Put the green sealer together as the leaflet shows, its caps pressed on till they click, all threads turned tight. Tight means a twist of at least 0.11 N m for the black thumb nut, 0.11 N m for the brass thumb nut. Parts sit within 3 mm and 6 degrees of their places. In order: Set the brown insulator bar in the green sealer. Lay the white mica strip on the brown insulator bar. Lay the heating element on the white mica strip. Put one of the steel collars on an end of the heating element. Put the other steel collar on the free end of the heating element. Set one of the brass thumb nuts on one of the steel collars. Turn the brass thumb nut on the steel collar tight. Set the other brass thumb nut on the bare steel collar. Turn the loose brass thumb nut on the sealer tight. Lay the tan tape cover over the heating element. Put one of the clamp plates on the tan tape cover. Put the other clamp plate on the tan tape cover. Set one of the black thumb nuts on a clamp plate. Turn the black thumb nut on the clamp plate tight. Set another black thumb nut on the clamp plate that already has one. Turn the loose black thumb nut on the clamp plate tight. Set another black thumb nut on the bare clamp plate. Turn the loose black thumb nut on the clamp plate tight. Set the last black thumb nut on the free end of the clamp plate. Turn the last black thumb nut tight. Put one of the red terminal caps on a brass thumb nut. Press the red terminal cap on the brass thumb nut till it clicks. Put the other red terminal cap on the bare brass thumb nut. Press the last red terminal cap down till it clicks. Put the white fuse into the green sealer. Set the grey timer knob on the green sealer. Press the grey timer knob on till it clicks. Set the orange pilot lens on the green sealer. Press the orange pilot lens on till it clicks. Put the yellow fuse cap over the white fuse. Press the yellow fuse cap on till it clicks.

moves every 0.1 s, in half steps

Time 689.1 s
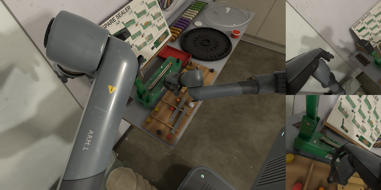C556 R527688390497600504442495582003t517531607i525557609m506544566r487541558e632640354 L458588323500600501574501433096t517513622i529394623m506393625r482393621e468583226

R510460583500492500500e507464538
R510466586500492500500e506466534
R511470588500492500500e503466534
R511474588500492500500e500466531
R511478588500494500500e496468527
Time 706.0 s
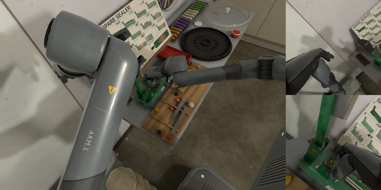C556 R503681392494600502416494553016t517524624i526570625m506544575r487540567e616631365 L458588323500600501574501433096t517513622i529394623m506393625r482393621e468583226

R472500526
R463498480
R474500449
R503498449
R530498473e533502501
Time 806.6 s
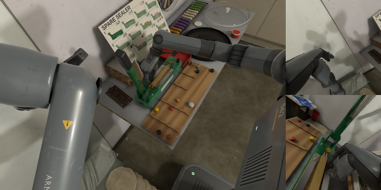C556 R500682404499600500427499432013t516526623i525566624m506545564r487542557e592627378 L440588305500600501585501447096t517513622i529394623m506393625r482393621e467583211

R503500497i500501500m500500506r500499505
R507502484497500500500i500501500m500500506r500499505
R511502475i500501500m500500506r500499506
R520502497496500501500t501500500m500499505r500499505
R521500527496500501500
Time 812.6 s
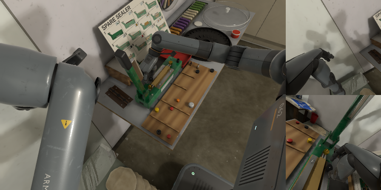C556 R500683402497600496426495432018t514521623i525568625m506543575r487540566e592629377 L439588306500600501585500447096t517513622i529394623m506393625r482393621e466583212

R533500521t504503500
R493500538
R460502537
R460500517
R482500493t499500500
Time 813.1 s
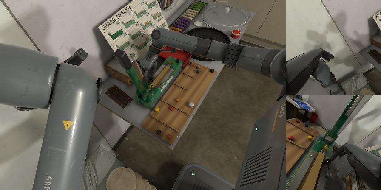C556 R499683407497600495427495432015t518524623i526569625m506543575r487540566e586626378 L439588305500600501585500447096t517513622i529394623m506393625r482393621e466583212

R507500482
R521498482
R518498487
Rt506498501
Rt509498501
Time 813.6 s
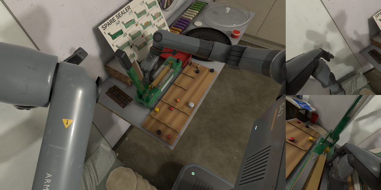C556 R500683405497600496427495432014t510526623i525568625m506543575r487540566e590628377 L439588306500600501585500447096t517513622i529394623m506393625r482393621e466583212

Rt510498501
Rt511498501
Rt512498501
Rt512498501 L504498499
Rt513498501
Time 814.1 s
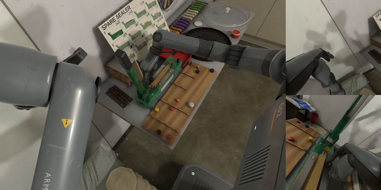C556 R499683405496600496427494432014t512525623i525568625m506543575r487540566e590628377 L439588306500600501585500447096t517513622i529394623m506393625r482393621e466583212

R513500490t514497501
R518500473t514497501
R525500463
R525500491t502499500
R524504518t505500500 L500500497
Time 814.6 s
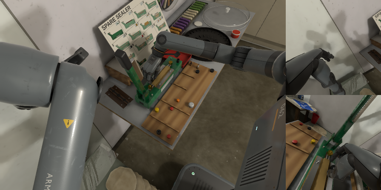C556 R503682401496600496427495432014t518525623i525568625m506543575r487540566e595629376 L440588306500600501585500447096t517513622i529394623m506393625r482393621e466583212

R500504534497502497500
R473502533t504494501
R460500509t501496501i500499500
R469500480t495500500
R503502463t494501500e531510497
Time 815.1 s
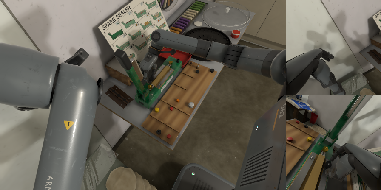C556 R498683404498600495426495433017t522522624i525569625m506543575r487540566e587627377 L440588305500600501585501447096t517513622i529394623m506393625r482393621e467583211

R537500463t494502499
R547500490t498505499
R533500521
R497504540 L499500501
R465504541
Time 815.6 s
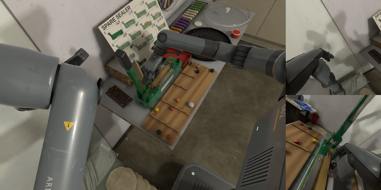C556 R504683404497600495426495432015t515526623i526572625m506543575r487540566e593628378 L440588305500600501585501447096t517513622i529394623m506393625r482393621e466583211

R456500510t502499500
R470500479t501499500i500496499
R508500460 L503498500
R542498463t500499501
R551498489t506500501i500501500
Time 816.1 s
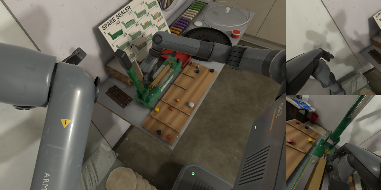C556 R501683401497600496427495432017t510522623i525568625m506543575r487540566e593629377 L439588306500600501585500447096t517513622i529394623m506393625r482393621e466583212

R537500517t509502501
R499500538t505501500
R466504540t505498501
R456502510t501503499i500496499
R469500480t499510498i499490498m500500497r500501498
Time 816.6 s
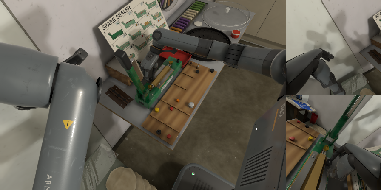C556 R499683406497600494426494433015t519525624i526570625m506543575r487540566e587626378 L439588306500600501585500447096t517513622i529394623m506393625r482393621e466583212

R507500462t498499500i500499500m500501500r500500501
R540498460t498496501m500500501r500500501 L506498494
R547500484
R530500518t503500500 L501498496
R496502538t503499500
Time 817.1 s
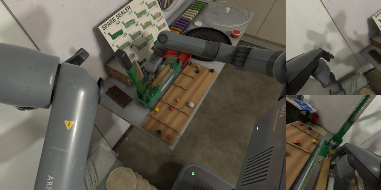C556 R505682402497600495426494432015t515526623i526572625m506543575r487540567e595629377 L440588305500600501585501447096t517513622i529394623m506393625r482393621e466583211

R466504540t504497500
R456502510t501499500i500497500
R472500480i500496500 L500500503
R508500460t499501500i500499500 L503498500
R541500462500500500500
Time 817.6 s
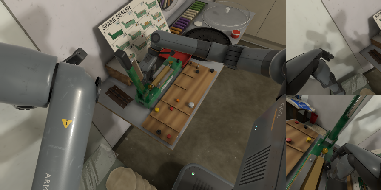C556 R498683403498600495426495433018t515521624i525568625m506543575r487540567e589628377 L439588306500600501585500447096t517513622i529394623m506393625r482393621e466583212

R547500490t501504500
R530500521t502504500 L501500499
R494504537
R465504538 L497502500
R459500510t501498500 L500500503
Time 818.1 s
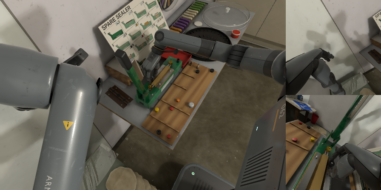C556 R501683406498600494426494432015t517526624i526571625m506543575r487540567e589627377 L440588305500600501585501447096t517513622i529394623m506393625r482393621e466583211

R473500479i500496499
R507500462t500499500i500499500e534512497
R540500463
R547500490
R530500521 L501498499
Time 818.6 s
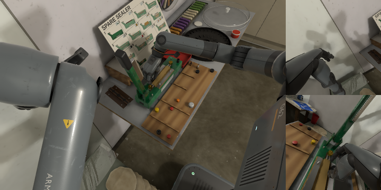C556 R504682401497600495426495433014t515525623i525568625m506543575r487540567e595629377 L440588306500600501585501447096t517513622i529394623m506393625r482393621e466583212

R494504537t503500500
R465504538 L497502500
R458500509t501499500
R473500479t500499500i500496499 L500500503
R510498462t499499500i500499499
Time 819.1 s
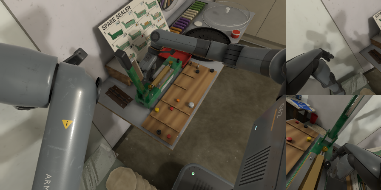C556 R497683404498600494426495433015t518524623i525568625m506543575r487540567e587627377 L439588306500600501585500447096t517513622i529394623m506393625r482393621e466583212

R541500465i500500499
R547500490i500501500
R530500521t502503500 L501498496
R494502537t503500501
R465504538
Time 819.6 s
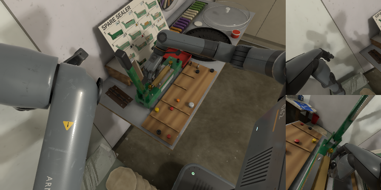C556 R504683404498600495426495433016t516525623i526571625m506543575r487540567e593628378 L440588305500600501585501447096t517513622i529394623m506393625r482393621e466583212

R458500509i500497500 L499502504
R473500479i500496500
R508500460i500499500
R538500462t499500499
R538500482 L504498499
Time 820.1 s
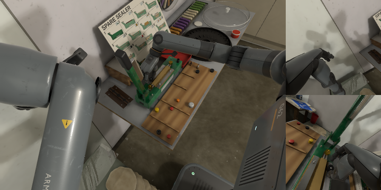C556 R501683401498600495426495433018t515521624i525568625m506543575r487540567e593629377 L439588306500600501585500447096t517513622i529394623m506393625r482393621e466583212

R518500504500498500500t502503499
R503502514499488499500
R493504513499476499500t503499501
R489504509500472500500
R489500506500472500500t500499500
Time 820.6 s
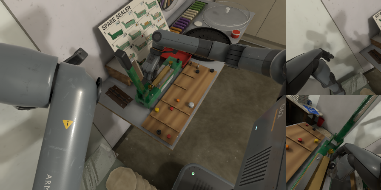C556 R502683403499600494437495422015t518525623i525569625m506543575r487540567e588626378 L439588306500600501585500447096t517513622i529394623m506393625r482393621e466583212

R496500504500482500500t499499500
Rt498499500
hold
hold
hold
R497502503501500501500t500504500i500496500
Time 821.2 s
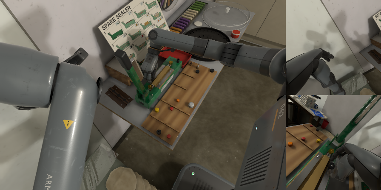C556 R501683403499600494444495418015t517525623i525568625m506543575r487540567e584625378 L440588305500600501585501447096t517513622i529394623m506393625r482393621e466583212

R493502504501500504500
R494502503t500504500i500496500
R496502501t499500500i500499500 L500500500
Rt500510498i499490497m500500498r500500499
Rt502522492i498478491m500500497r500500497
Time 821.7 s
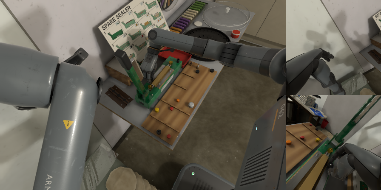C556 R500683404497600495444494418007t517530623i525563624m506544574r487540566e583625378 L440588305500600501585501447096t517513622i529394623m506393625r482393621e466583212

R500502500t504532486i498469484
Rt504526490i498474488m500500497r500500497
Rm500500497r500500497
Rt505523491i498475489m500500497r500500497
Rt504521493i498478491m500500497r500500497
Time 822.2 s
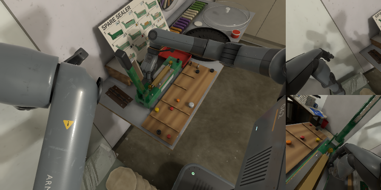C556 R500683404497600495443494418004t515532622i525562624m506544570r487540561e583625378 L440588305500600501585501447096t517513622i529394623m506393625r482393621e466583212

Rt504518494i498481493m500500497r500500497
R500500500500502500500t504514496i499485495m500500497
R500500500500514500500t504511497i499487496m500500497r500501497
R500502500500526500500t503509498i499490497m500500497
R500502500500532500500t503507498i499492497
